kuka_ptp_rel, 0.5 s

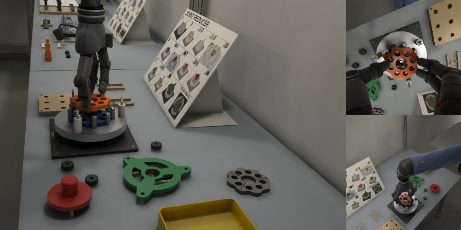R joints -1 126 15 130 -75 35 90, 490 -476 113, -1 0 -100, 65 76 -1, 66, tips 0 -46 171, 15 43 171, -15 43 171. Torso joints 410. Base. Camera 141 -1259 450, 56 72 -41, 81 -58 8

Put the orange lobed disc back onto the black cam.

PTP_REL {A1 0.22, A2 1.81, A3 -2.78, A4 0.52, A5 3.62, A6 -0.53, A7 0.84}
GRIP(51.7)
